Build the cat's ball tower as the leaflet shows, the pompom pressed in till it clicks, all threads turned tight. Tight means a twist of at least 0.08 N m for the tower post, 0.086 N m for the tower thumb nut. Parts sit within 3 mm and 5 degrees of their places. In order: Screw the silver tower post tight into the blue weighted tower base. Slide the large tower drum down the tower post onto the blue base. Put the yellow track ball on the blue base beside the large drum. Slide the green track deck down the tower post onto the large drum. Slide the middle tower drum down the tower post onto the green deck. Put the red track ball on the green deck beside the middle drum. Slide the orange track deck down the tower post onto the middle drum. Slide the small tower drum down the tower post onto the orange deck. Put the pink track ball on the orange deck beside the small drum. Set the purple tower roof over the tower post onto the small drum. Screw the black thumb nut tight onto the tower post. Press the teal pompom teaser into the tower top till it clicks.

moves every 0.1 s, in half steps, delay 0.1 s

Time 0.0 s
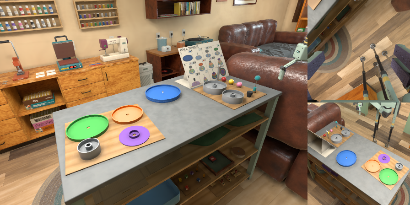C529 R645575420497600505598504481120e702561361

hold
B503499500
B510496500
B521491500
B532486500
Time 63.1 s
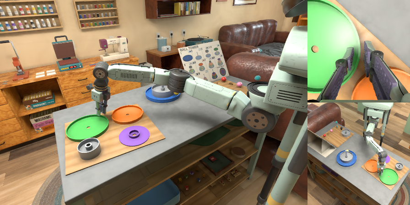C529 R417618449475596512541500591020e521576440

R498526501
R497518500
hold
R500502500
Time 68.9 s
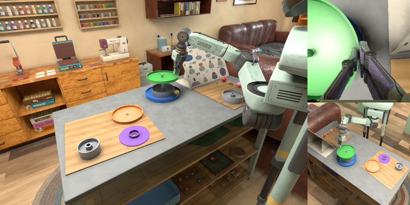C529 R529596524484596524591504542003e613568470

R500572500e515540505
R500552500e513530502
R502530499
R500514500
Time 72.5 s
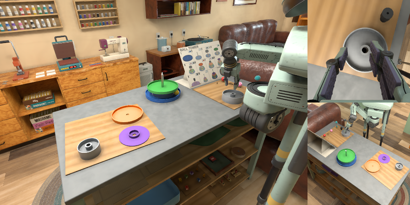C529 R606603480532589531569501428044e668562425

R513522494e507532508
hold
hold
hold
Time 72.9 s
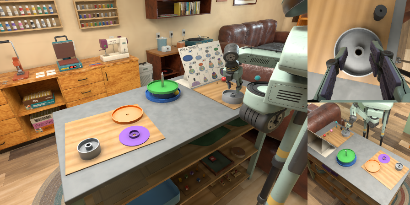C529 R609607479534589530566500425044e670569426

R501510502e500512506
R503520503e502526509
R504532505e505532506
R504540505
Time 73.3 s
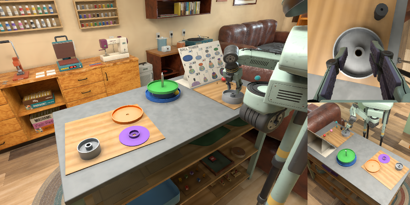C529 R609610479534589530566500425044e670572427

R504534505
R504524502
R503512500
hold
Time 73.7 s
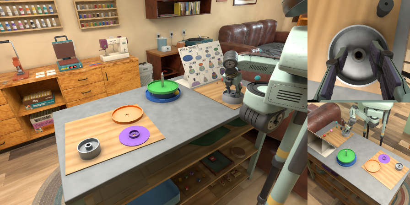C529 R610616480534589530566500425044e671577427

hold
R500500500500502500460
R500500500500502500460
R500500500500500500460
R500500500500500500461
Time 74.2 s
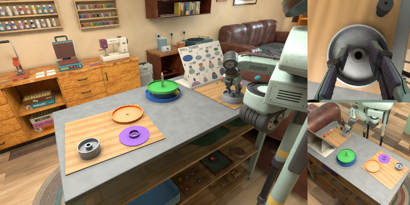C529 R610616480534589530565500424039e671577427

hold
hold
hold
hold
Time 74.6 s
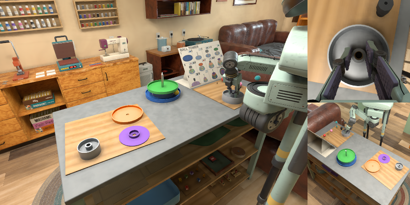C529 R610616480534589530565500424027e671577427

R500498500
R500490500
R498480501500498500500
R486472505500494500500e490462501
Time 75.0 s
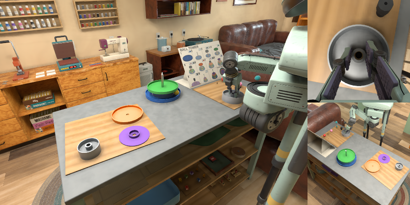C529 R610616480534589530565500424027e671576427

R470468511500490500500e481436503
R446460518500484500500e467414511
R426456522500476500500e457428527
R415450527501472502500e449452545
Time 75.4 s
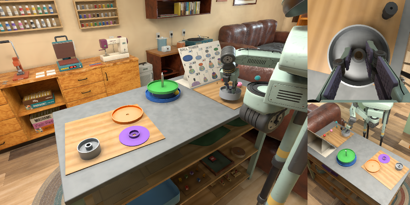C529 R604609482532589532571500429027e667564428

R406450529501468502500e447472555
R404450531500468500500e443488566
R406452529500468500500e442494564
R404452531501468502500e438494560
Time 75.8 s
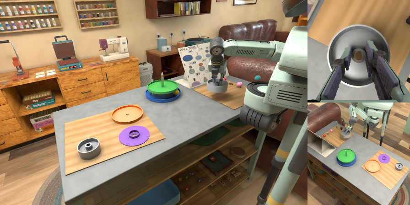C529 R585598488525589538584499446027e655557440

R406452529501470502500e435496557
R406454529501470502500e433500554
R406454529501468502500e430502551
R406456529503468500500e429494541
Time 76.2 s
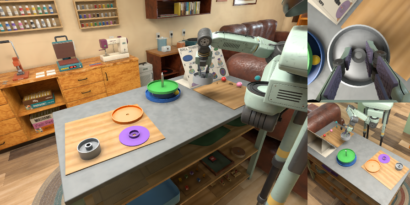C529 R564588495515589542594500467027e641556453

R404454531503468500500e427486532
R404458531501468502500e427484526
R402458530501468502500e426486525
R402462530501468502500e425488521
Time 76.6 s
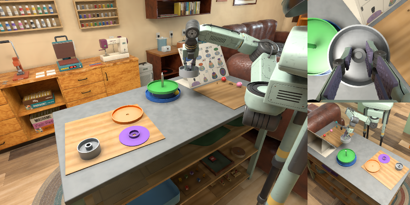C529 R543578502505589545600500491027e625553460

R400464532501468502500e422490518
R399470533503466500500e421494516
R402480530503466500500e424500513
R412498527501470502500e435508511
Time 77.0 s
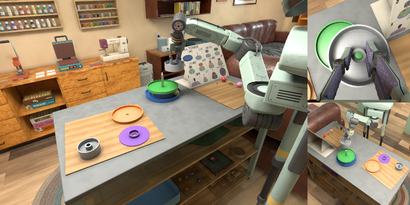C529 R522570508494590544599499515027e607551465

R429514522503476503500
R458524516503486503500
R483526507501494502500
R497518503
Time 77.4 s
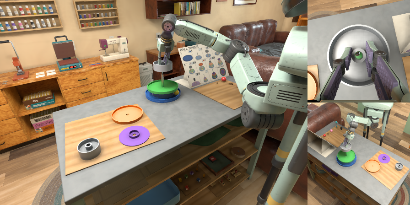C529 R506572513486589543595500532027e596554467

hold
hold
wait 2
R500510500
R499520498
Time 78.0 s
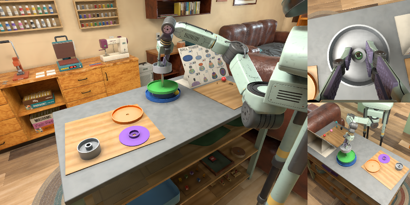C529 R506575513485589543595500532027e596555468

R500528500
R501530502
R500536500
R499544498e511516506
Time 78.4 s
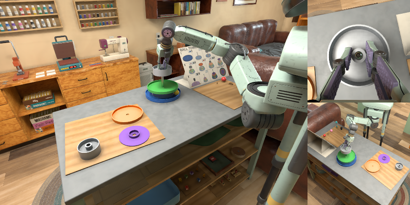C529 R506580513485589543595500532027e597558469

R500560500e515522508
R500572500e515532511
R500574500e515536511
R500564500e512530508
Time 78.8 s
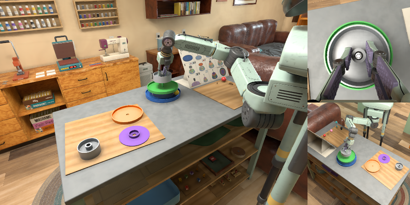C529 R506592513485589543595500532027e600563471

R502542499
R502526499
R500512500
hold
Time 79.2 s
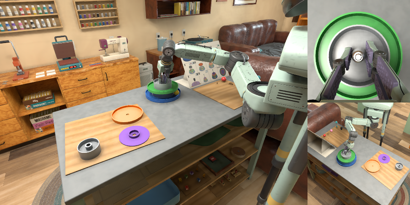C529 R506603513485589543595500532027e602568472

hold
R500502500498500501513
hold
hold
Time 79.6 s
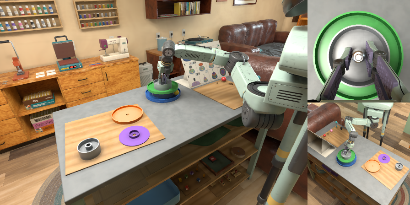C529 R506603513485589543595500532027e602568472

hold
hold
hold
R502492499
R502482493
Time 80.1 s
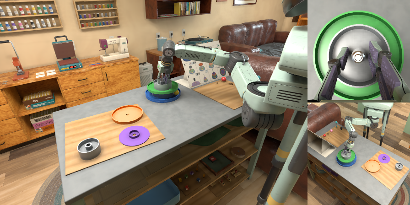C529 R506603513485589543595501532040e602569472

R505460485
R509436476
R513418470e502454485
R516412467e504448480
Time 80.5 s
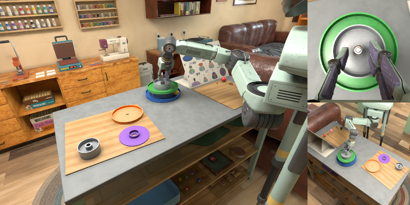C529 R507595510485589543595501532040e602565471

R530424476502502499510
R551450495502504499500
R573478513500506500500
R590504527500506500500
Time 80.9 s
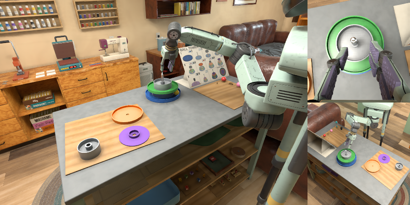C529 R514579505486589544595500531045e607557467

R597520535503506500500e585520484
R600526538503508500500e584522480
R601528539503508500500e579526478
R598526539500508500500e574530478
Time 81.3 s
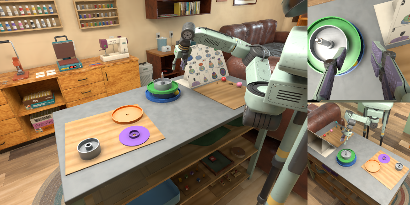C529 R534582512487588546597500526050e624561464

R598528539500508500500e570532476
R597528538503508500500e564530473
R598528539503508500500e562530470
R598526539503508500500e556530470
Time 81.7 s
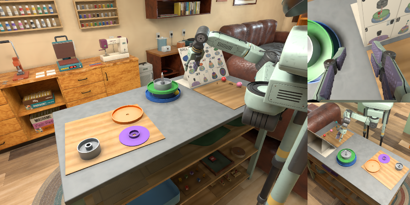C529 R555588520489587548598501521050e639568459

R599528541502508499500e555532468
R601528539503508500500e550530466
R597528538503508500500e546532468
R600528538503508500500e540532470
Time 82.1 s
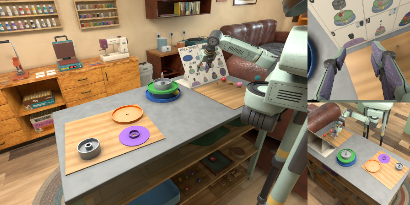C529 R576594529492586550599501515050e651575452

R595528539503508500500e538524467
R598530539504508499500
R598530539503508497500
R600532538502508499500
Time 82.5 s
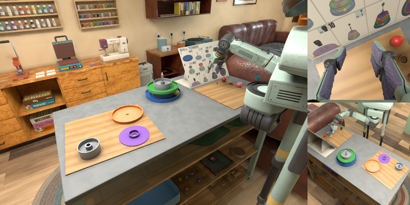C529 R598600537495585552600500510050e659581445

R593532536503508500500
R588534534503508500500e520522477
R566528527503506500500
R541522517
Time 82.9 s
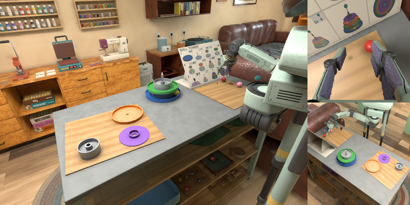C529 R618607545498585553600500504050e664587440

R521514508502502499500
R508506503
hold
hold
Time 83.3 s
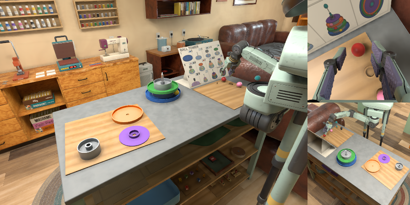C529 R624611547499584554600500502050e665589439

R498510501
R500522506
R498538510
R498544513
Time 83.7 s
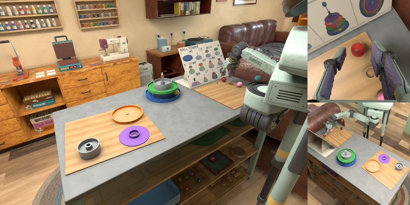C529 R624613548499584554600500502050e665590439

R499538511
R500526506
R500512503
hold
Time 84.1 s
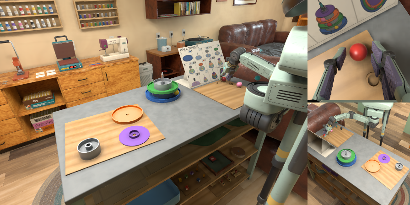C529 R624621550499584554600500502050e664595440

hold
hold
R500500500500500500460
R500500500500500500460
R500500500500500500460
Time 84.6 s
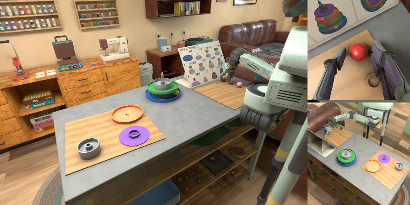C529 R624621550499584554600500502048e664595440

R500500500500500500460
R500500500500500500466
hold
hold
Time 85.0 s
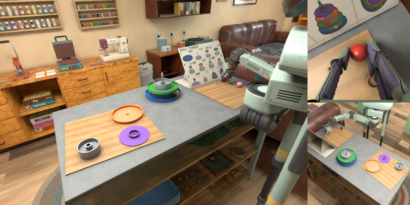C529 R624621550499584554600500502033e664595440

hold
R500494500
R500482500
R488468495497498500500
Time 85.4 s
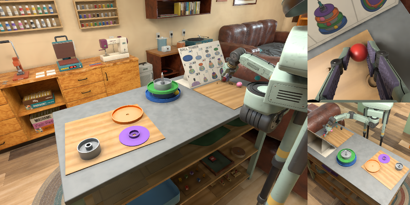C529 R624621550499584554600500502033e664595440

R468458485496494498500e492466509
R445458474493488495500e489460512
R423462464491484492500e483460517
R411466459488482492500
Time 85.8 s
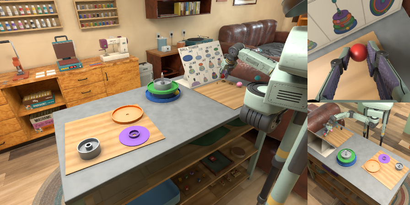C529 R617613547498586552600498507033e663589442

R402472455488480492500
R404476457488478492500
R401480454488478492500e462468533
R401480454488478489500e458466534
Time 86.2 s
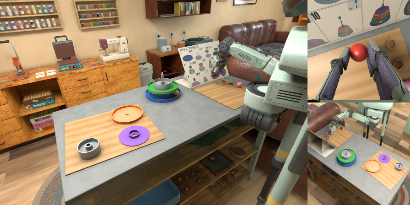C529 R597607538496590544597493522033e657582448

R401482454489478488500e451464535
R402484455491478489500e448470535
R402486455491478489500e444472536
R401484454489478488500e437470537
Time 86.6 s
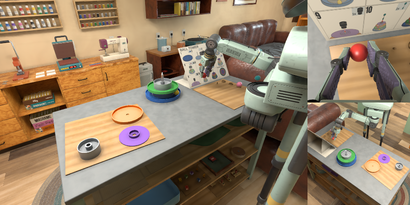C529 R576603528497593537592488538033e647575455

R404486454491478487500e434472534
R402488455494476487500e427470532
R402488455494476487500
R401486454494476487500
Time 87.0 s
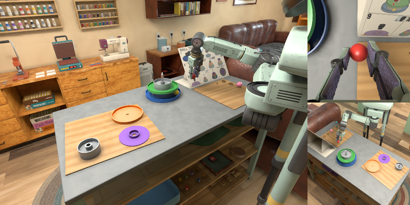C529 R555600518501595531583482553033e633568463

R402490455494478487500e415476524
R408492458495478488500e415476518
R417496463498480489500e421480513
R435500469498484491500
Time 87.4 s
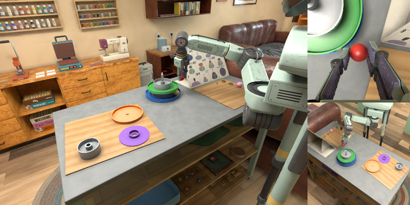C529 R534597509506596527570477567033e614563468

R459506480499490496500
R478506490499494498500
hold
R499500498500500500500
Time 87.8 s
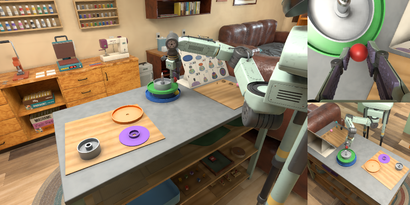C529 R524598504508596526563474573033e605562470

hold
hold
R501510502
R501522502
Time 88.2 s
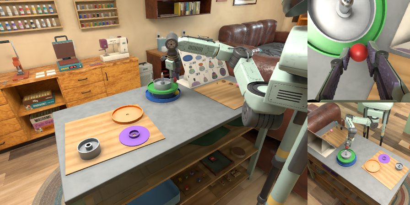C529 R524598504508596526563474573033e604562470

R501536502
R500544500
R500538500
R500524500e504506502
